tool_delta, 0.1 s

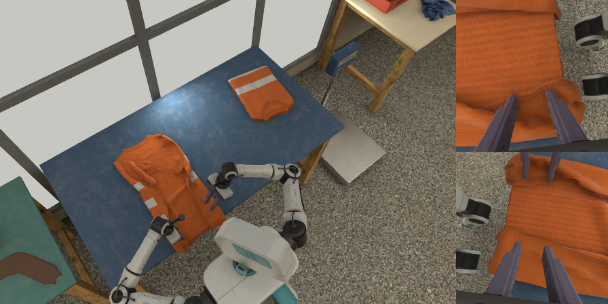R -46 1599 608, -35 90 -27, -61 0 79, 34. L -190 1662 488, 20 97 16, 61 0 -79, 46. Base. Camera 1684, 2 87 49, 100 -3 0

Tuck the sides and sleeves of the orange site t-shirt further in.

R500500500 L499500504
